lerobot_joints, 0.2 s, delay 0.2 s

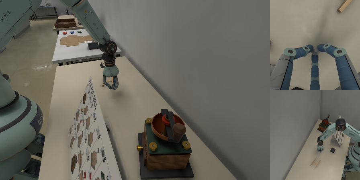R joints -14 38 105 -4 29 23, 456 121 824, 0 0 -100, 100 -10 0, 13, tips 0 -13 146, 13 8 146, -14 8 146. Torso joints 277. Base. Camera 319 -600 1303, 30 76 -57, 93 -37 -1
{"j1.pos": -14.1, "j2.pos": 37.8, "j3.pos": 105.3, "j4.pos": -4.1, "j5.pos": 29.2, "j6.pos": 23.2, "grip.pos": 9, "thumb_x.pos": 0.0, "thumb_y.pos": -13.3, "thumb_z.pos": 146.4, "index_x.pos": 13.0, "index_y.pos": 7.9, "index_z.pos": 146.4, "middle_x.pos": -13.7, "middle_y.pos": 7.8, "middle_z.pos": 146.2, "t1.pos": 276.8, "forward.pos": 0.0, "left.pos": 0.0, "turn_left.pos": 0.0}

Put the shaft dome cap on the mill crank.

{"j1.pos": -5.6, "j2.pos": 30.3, "j3.pos": 105.6, "j4.pos": -1.4, "j5.pos": 36.1, "j6.pos": 11.8, "grip.pos": 0, "thumb_x.pos": 0.0, "thumb_y.pos": 2.5, "thumb_z.pos": 138.0, "index_x.pos": -6.8, "index_y.pos": -3.7, "index_z.pos": 134.0, "middle_x.pos": 5.7, "middle_y.pos": -3.6, "middle_z.pos": 133.9, "t1.pos": 276.8, "forward.pos": 0.0, "left.pos": 0.0, "turn_left.pos": 0.0}
